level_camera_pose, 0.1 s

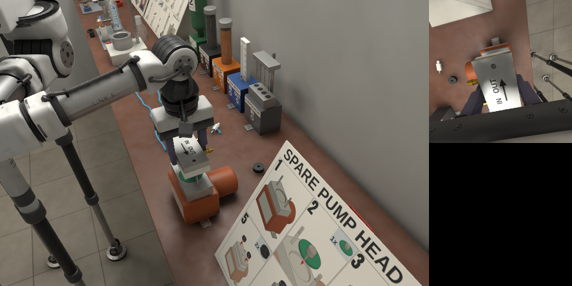R -83 500 541, 0 100 1, -92 0 -40, 56. Base. Camera 662, -4 66 75, 100 5 0
R479625385500600501408500460056 B500500500

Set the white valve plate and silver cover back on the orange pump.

R479625385500600501408500460041
